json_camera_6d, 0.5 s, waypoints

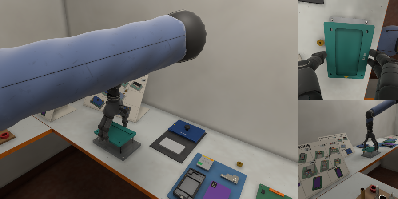R -173 159 996, -5 89 45, -58 35 -74, 122, tips 0 -75 177, 15 70 178, -15 70 178. Base. Camera 695, 4 -88 -47
{"arm": {"position": [-0.173, 0.159, 0.996], "rotation": [0.816, 0.293, -0.497, -0.576, 0.346, -0.741], "gripper": 0.122, "thumb": [0.000, -0.075, 0.177], "index": [0.015, 0.070, 0.178], "middle": [-0.015, 0.070, 0.178]}, "base": [0.000, 0.000, 0.000]}

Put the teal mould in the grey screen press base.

{"arm": {"position": [-0.169, 0.165, 0.995], "rotation": [0.816, 0.301, -0.493, -0.575, 0.349, -0.740], "gripper": 0.107, "thumb": [0.000, -0.052, 0.179], "index": [0.015, 0.054, 0.180], "middle": [-0.015, 0.054, 0.180]}, "base": [0.000, 0.000, 0.000]}
